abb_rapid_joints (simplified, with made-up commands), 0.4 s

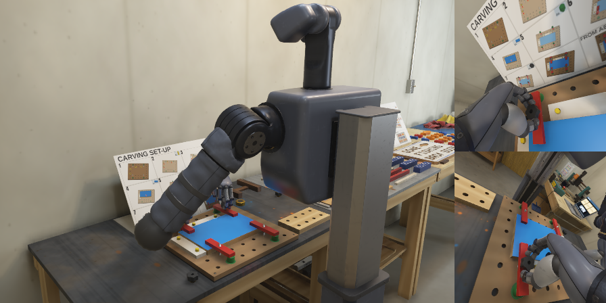R joints 69 7 -87 58 106 -93 -114, 473 -2 52, 0 1 -100, -96 27 1, 30, tips 15 24 124, 24 69 126, 6 68 125, -10 40 66, -21 39 60. L joints 20 38 -47 124 5 -98 77, 447 196 52, 0 -1 -100, -90 -44 0, 27, tips 15 -26 124, 24 -67 125, 7 -68 124, -10 -40 65, -21 -39 59. Torso joints 790. Base. Camera -647 763 628, 79 -55 -26, -57 -82 0
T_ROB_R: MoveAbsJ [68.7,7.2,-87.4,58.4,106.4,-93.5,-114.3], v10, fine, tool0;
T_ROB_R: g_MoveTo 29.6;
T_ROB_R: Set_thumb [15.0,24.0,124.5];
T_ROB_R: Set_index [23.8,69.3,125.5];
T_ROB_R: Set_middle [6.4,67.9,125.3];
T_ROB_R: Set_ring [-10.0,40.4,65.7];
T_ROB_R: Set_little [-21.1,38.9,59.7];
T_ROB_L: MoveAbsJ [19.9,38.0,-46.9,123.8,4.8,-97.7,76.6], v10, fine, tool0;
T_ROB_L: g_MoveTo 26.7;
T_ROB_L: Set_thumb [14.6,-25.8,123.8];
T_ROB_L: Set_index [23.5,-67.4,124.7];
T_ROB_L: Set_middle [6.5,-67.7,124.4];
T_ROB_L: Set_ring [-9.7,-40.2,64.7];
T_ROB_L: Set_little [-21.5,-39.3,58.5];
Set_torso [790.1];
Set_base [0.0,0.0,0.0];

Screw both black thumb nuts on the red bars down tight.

T_ROB_R: MoveAbsJ [69.2,4.9,-88.4,56.3,104.8,-96.7,-119.6], v30, fine, tool0;
T_ROB_R: g_MoveTo 10.9;
T_ROB_R: Set_thumb [16.1,42.6,119.8];
T_ROB_R: Set_index [22.8,60.0,123.6];
T_ROB_R: Set_middle [5.9,58.1,122.8];
T_ROB_R: Set_ring [-10.0,40.4,63.7];
T_ROB_R: Set_little [-21.1,38.9,57.7];
T_ROB_L: MoveAbsJ [20.2,38.1,-47.3,123.6,4.7,-97.7,75.9], v10, fine, tool0;
T_ROB_L: g_MoveTo 9.5;
T_ROB_L: Set_thumb [17.7,-55.1,113.5];
T_ROB_L: Set_index [21.3,-52.1,120.6];
T_ROB_L: Set_middle [5.8,-54.7,119.9];
T_ROB_L: Set_ring [-9.6,-40.1,60.6];
T_ROB_L: Set_little [-20.6,-39.8,54.5];
Set_base [0.2,0.0,0.0];
